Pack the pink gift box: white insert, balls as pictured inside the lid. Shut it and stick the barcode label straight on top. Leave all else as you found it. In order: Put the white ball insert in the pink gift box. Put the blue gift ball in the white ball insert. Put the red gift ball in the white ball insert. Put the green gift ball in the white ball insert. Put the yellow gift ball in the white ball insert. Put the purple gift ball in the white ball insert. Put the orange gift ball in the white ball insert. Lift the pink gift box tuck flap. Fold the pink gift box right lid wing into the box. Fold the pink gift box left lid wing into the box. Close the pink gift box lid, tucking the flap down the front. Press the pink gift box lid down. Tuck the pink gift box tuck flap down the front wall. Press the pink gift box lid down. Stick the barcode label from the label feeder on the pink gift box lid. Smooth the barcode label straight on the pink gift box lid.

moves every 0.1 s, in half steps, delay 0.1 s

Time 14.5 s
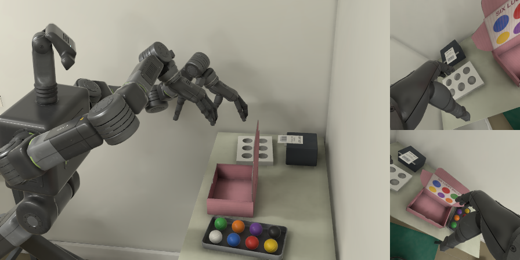C528 R489663572500600500598500482096t515488623i521606624m504606625r487607622l472604602e445630500 L517695635500600500401500511096t515512623i521394624m504394625r487393622l472396602e448695680

hold
hold
hold
hold
L501502498
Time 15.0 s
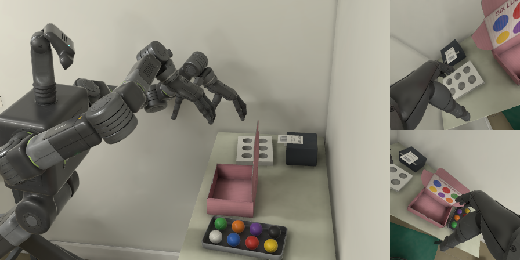C528 R488663572500600500598500482096t515488623i521606624m504606625r487607622l472604602e445630500 L516694635500600500401500511096t515512623i521394624m504394625r487393622l472396602e447695680

Lm500502500
Li498500500m500519499r500511501l500502501
Li496500500m500544485r500542494l502524507
Li495500500m501555462r502564467l506554496
Lm502542456r503552448l507562468
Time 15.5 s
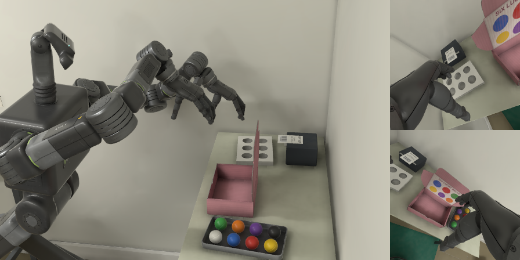C528 R488662572500600500598500482096t515488623i521606624m504606625r487607622l472604602e445630500 L516694635500600500401500511086t515512623i518395624m504427618r487422620l473410608e447695680

Li498500500m502519468r502525456l504538454
Lm501504487l502512462
Lm501501494r500500495l500500484
Lm500500495r500499495l501500494
Rm500498500 Ll500500498
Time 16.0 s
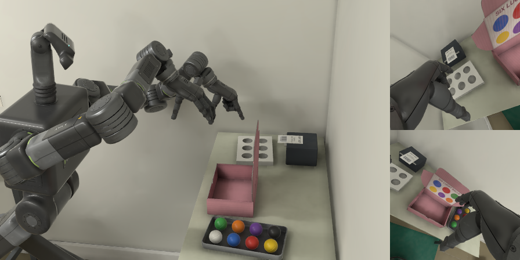C528 R488662572500600500598500482096t515488623i521606624m504606625r487607622l472604602e445630500 L516694635500600500401500511072t515512623i516395624m506456577r490461570l478462561e447695680

Ri498500500m500481499r500489501l500498501 Lm500500498
Ri496500500m500456485r500458494l502476507
Ri495500500m502444462r502436467l506446496
Rm502458456r503448447l507438468
Ri498500500m502482468r502476456l504462454
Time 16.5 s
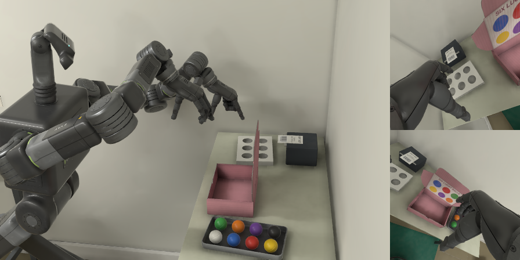C528 R488662572500600500598500482076t515488623i517605624m505553600r488551604l476564606e445630500 L516694635500600500401500511072t515512623i516395624m506456574r490460566l478461560e447695680

Rm501496486l502488462
Rm500499494l500500484
Rm500500496r500501495l501500494
Rm500500497r500500498l500500498 L507506498
Rr500500498 L522522496e506512487
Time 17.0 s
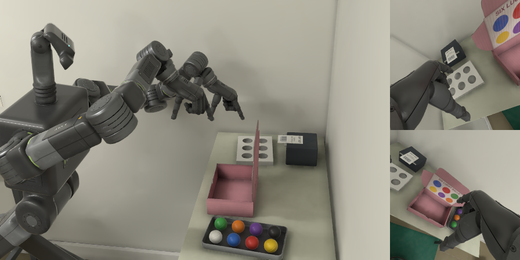C528 R488662572500600500598500482072t515488623i516605624m506544575r490540568l479539560e445630500 L516694635500600500401500511072t515512623i516395624m506456574r490460566l478461560e447695680

Rr500500498 L544548491499500498500e509538467
Rr500500498 L558578491e510562449
L558594493e504568445
L544590497502498501500e498556452
L525560498504498501500e498532470
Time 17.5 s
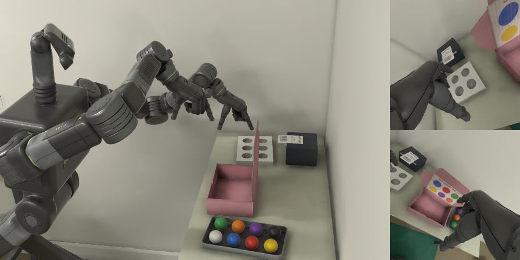C528 R488663572500600500598500482072t515488623i516605624m506544575r490540566l478539560e445630500 L527710634500600499401501511072t515512623i516394624m506456574r490460566l478461560e449710668

L511526499
hold
L502502499500500500500
hold
R503504497502500501500t500502500i500499500 L502502499t500498500i500501500
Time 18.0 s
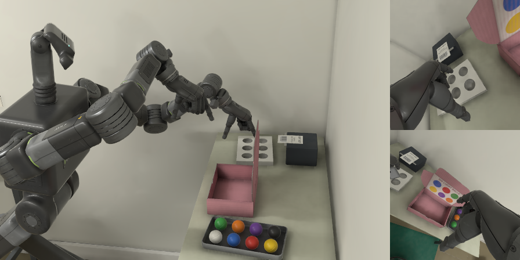C528 R488662572500600500598500482072t515488623i516605624m506544575r490540566l478539560e445630500 L529715634500600500401500511072t515512623i516394624m506456574r490460566l478461560e448711666

R509512482524506513500t500507502i500493502 L510506503t500493502i500507502
R518522463550514530500t500512501i500489501 L520510510t500488501i500511501
R525528445568522539500t500515501i500485501 L529514514t500485501i500515501
R526526443570524540500i499488500 L531514515i500512500
R523524446570526540500t500510500i500488500 L529514516t500490500i500512500
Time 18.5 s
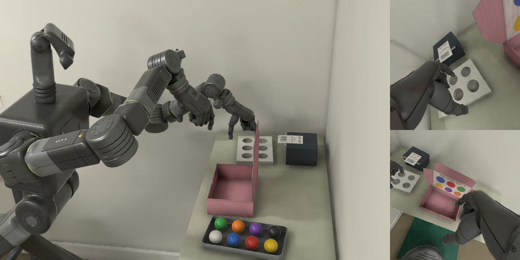C528 R491666567483593534594526476050t515502625i516591625m506544575r490540566l478539560e445639489 L533716636500600500401500511050t515498625i516409625m506456574r490460566l478461560e449711666

R520524447570526540500t500511500i500488500 L528512518t500489500i500512500
R518526449570528540500t500502500i500499500 L528514518t500488500i500512500
R517526453568526539500t500506500i500495500m500500499r500501499l501501499 L529514516t500490500i500511500
R516526457568526539500t500501500r500501500l501500500 L529514514t500491500i500505500
R515526459570526540500t500503500 L527512514t500502500
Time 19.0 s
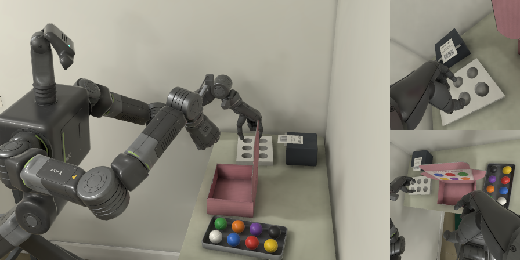C528 R495670556473543586570570487034t515512625i515579626m506544574r490540566l479539559e439667467 L540719641500600500401500511025t515482625i516427626m506456574r490460566l478461560e451709665

R514524464570528541500t500503500 L522514510t500496499i500507499m500500499r500500499l501499499
R515524467570528541500t500504500m500500501 L516516509t500498500i499502500m499500500l501500500
R517522469569530543500t500505499i500494499m500499500r500500499l500500499 L511514505t500494499i500504499m499500500
R518522470567530543500t500501500i500499500m500500501r500499500l500501500 Lt500499500i500498500m500500501
R520518472565530542500t500501500 Lt500499500
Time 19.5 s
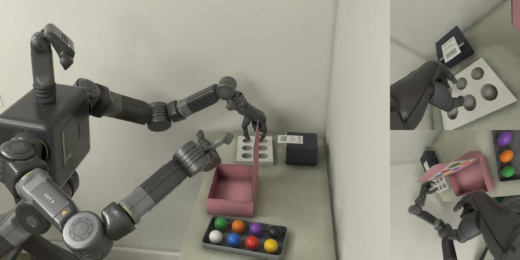C528 R499672548493479598542588521026t515517624i515574625m506543574r490540566l479539559e428689459 L543722643500600500401500511019t515478624i516431625m506457574r490460566l479461560e452708664

R522516473563530542500l500500501
R523514475563530542500
R525514476565532542500
R525514478565530544500e459552499
R525514476567530545500e464546503
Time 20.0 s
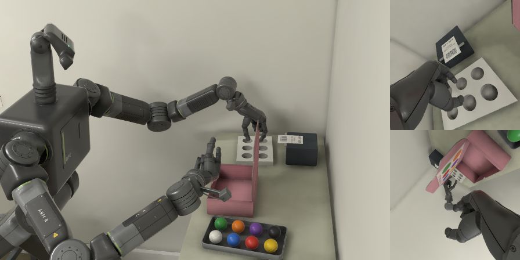C528 R506673541533436569521577561028t515517625i515576626m506544575r490540566l479539560e417706459 L543722643500600500401500511020t515478624i516429625m506457574r490460566l479461560e452708664

R525512476565528544500e467542508
R525514476565528544500
R523512477565528544500
R521514477565528544500
R522512473565526544500
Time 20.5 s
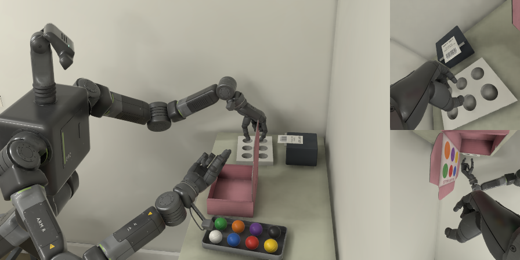C528 R513675534571432518517541590028t515517625i515576626m506544575r490540566l479539560e410718464 L543722643500600500401500511020t515478624i516429625m506457574r490460566l479461560e452708664

R523512469566526547500
R523512467566526547500
R524510465565528544500
R525510461564528546500
R524508457564528548500
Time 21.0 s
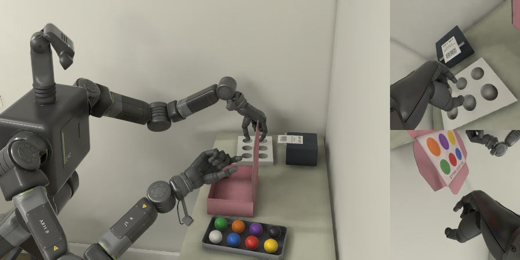C528 R519679524590469469531496595028t515517625i515576626m506544575r490540566l479539560e412722470 L543722643500600500401500511020t515478624i516429625m506457574r490460566l479461560e452708664

R520508456563526552500
R520512458560526553500
R514516462557524557500
R511522468557520559500
R506530471554518560500
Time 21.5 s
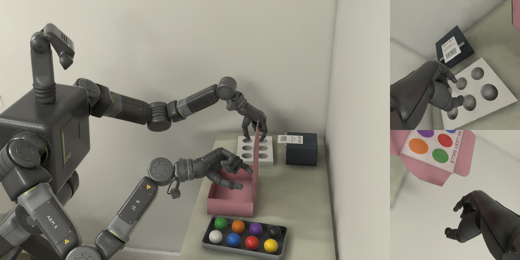C528 R522683514581532450558472576028t515517625i515576626m506544575r490540566l479539560e422717475 L543722643500600500401500511020t515478624i516429625m506457574r490460566l479461560e452708664

R505536474553518564500
R502544478551516565500
R497550479551516565500
R493554481553514566500
R491552487551512565500
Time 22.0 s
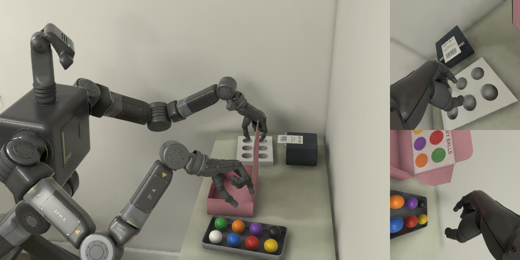C528 R520696510541586469581481555028t515517625i515576626m506544575r490540566l479539560e432711481 L543722644500600500401500511020t515478624i516429625m506457574r490460566l479461560e452708664

R485548494551510565500
R481546503551510563500
R484554504536506545500
R494568500517502521500
R501578498
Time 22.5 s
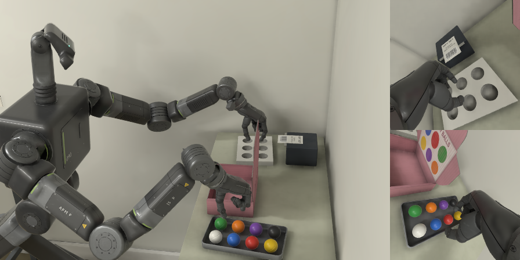C528 R515709511500600500588500547028t515517625i515576626m506544575r490540566l479539560e436709485 L543722644500600500401500511020t515478624i516429625m506457574r490460566l479461560e452708664

R503578497
R502556499
hold
hold
hold
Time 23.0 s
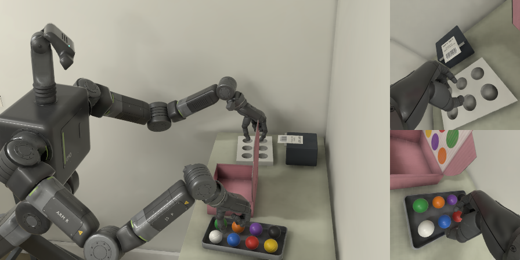C528 R515719511500600500588500547028t515517625i515576626m506544575r490540566l479539560e432715485 L543722644500600500401500511020t515478624i516429625m506457574r490460566l479461560e452708664

L502504499
hold
hold
R503506497 L503502497
R505508495 L503502495
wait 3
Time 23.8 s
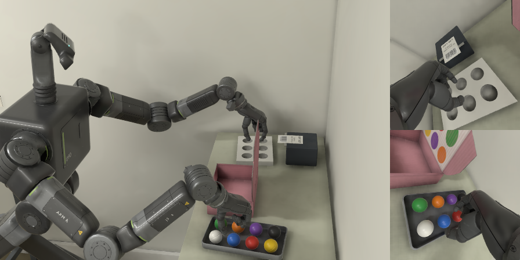C528 R515720511500600500588500547028t515517625i515576626m506544575r490540566l479539560e432715485 L543722643500600500401500511020t515478624i516429625m506457574r490460566l479461560e452708664

R500522500 L501524498
R499542502502502501500 L500546500
R498556501 L500562500
R502550501 L502556501
R502534499 L502538501
R502516499
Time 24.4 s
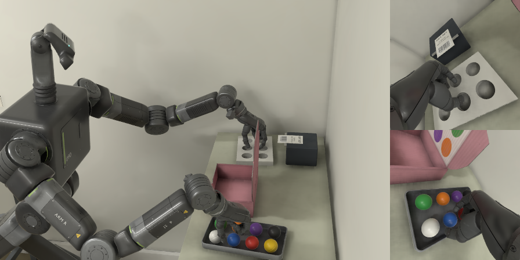C528 R515729511500600500589500546028t515517625i515576626m506544575r490540566l479539560e428719486 L543732643500600500401500511020t515478624i516429625m506457574r490460566l479461560e449713664

hold
Rt500503500i500497500 Lt500497500i500501500
Rt500509500i500491500 Lt500495500i500503500
Rt500503500i500496500
Rt500507499i500494499m500500498r500501499l500500499 Lt499496500i499503500
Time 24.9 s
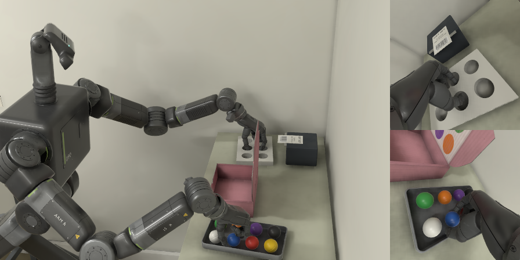C528 R515730512500600500589500546022t515521625i515572626m506544575r490540566l479539560e428719486 L543733644500600500401500511016t515474624i516431625m506457574r490460566l479461560e449713664

Rt500511497i501489497m500500497r500500497l501500497 Lt499496500i499503500
Rt501517496i502485496m500500497 Lt500496500i500504500
Rm500500497r500500497l501501497 Lt500496500i500504500
Ri501485497m500500497r500500497l501500497 Lt500496500i500504500
Rm500500497r500500497 Lt500496500i500504500
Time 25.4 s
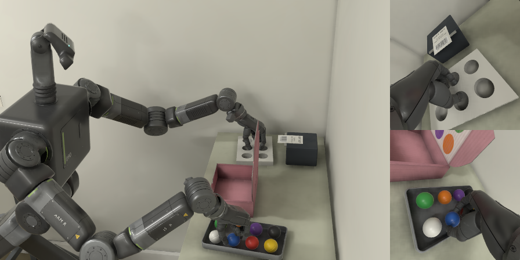C528 R515730512500600500589500546019t515523624i516570625m506544571r490540563l479540557e428719486 L543733644500600500401500511008t515469624i515435625m506457574r490460566l479461560e449713664

Rm500500497r500500497l500500498 Lt500496500i500504500
Lt500497499i500503499
Rm500500497r500501497l500500498 Lt501491497i501509497m500500497r500499498l500499498
Lt501486495i502514495r500500497l500500497
Rm500500497r500501498l500501498 Lt501485495i502514495m500500497l501500497
R502498499 Lt501485495i502515495m500500497r500500497l501500497
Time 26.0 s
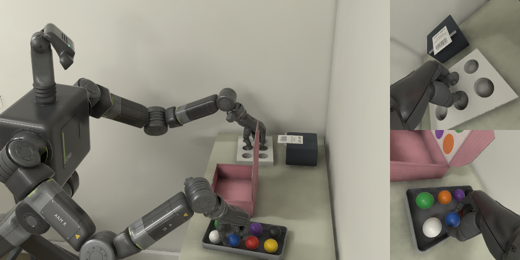C528 R515730512500600500589500546019t515523624i514570625m506544565r490540558l479540553e428719486 L543733644500600500401500511004t515466624i515438625m506456572r490460563l479461557e449713664

R501474498 Lm500500497r500500497
R498450499497498497500i503485496m500501498r500501499l500501499 L499498498t502485495m500500497l500500498
R488442505490498489500 L485474494m500500497r500500497l500500498
R474454512484496483500 L468448487500502500500
R462464517481496478500r499501499l500501499 L445436475500504500500m500500497r500499497l500499498
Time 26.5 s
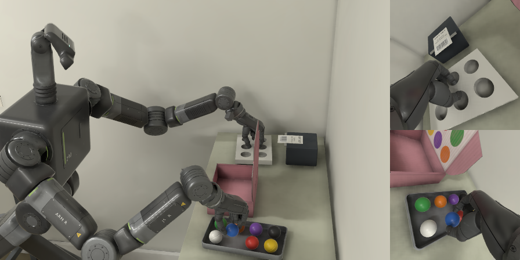C528 R513720512505600496588498547020t515523624i516570625m506545563r490541557l478541551e430717485 L541730643500600500401500511004t515466624i515438625m507456568r490460560l479461554e448713665

R460466516479494478500e486512492 L424442461
R462466519479494478500 L418452443499502502500m500500497l500499498
R464470517480494480500 L426458428499502502500
R477482510487498486500 L443464410499504502500m500499498r500499499l500499499
L457470397
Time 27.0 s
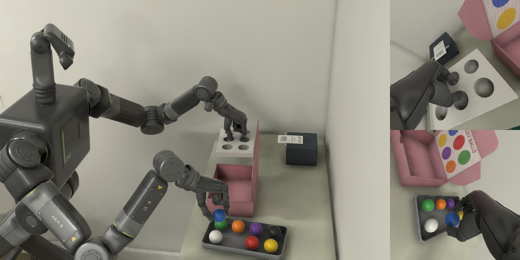C528 R503711517525595479585490552020t515523624i516570625m506545563r490542556l478542551e425721482 L522715629501600500401501514004t515466624i515438625m507456564r490459557l478459551e446714667

L474478387
L484484384499502502500r499499499l500499500
L490492381
L492498384
L493504388500502500500
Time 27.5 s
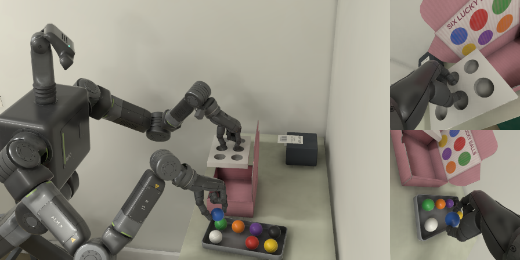C528 R503711517525595479585490552020t515523624i516570625m506545563r490542556l478542551e425721482 L517711601500600500401500515004t515466624i515438625m507455563r490458556l478458551e455714651

L493508395500504500500
L498512408
L501514419
L508518423
L510520430500502500500
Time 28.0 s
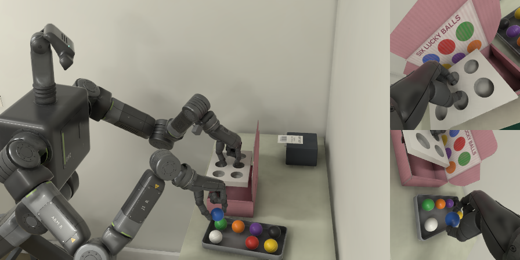C528 R503711517525595479585490552020t515523624i516570625m506545563r490542556l478542551e425721482 L516713578500600500401500517004t515466624i515438625m507455563r490458556l478458551e459714635

L510514455
hold
L503504497
hold
hold
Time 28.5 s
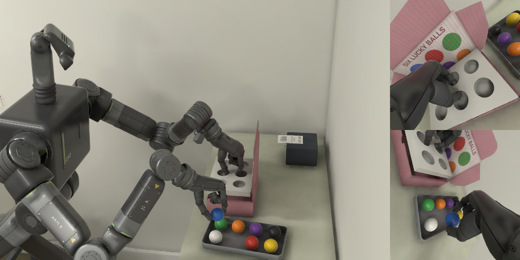C528 R503711517525595479585490552020t515523624i516570625m506545563r490542556l478542551e425721482 L517715572500600500402500517004t515466624i515438625m507455563r490458556l478458551e460714631

hold
L508522502
L510540503498500499500
L510558503
L506560500
L504562499
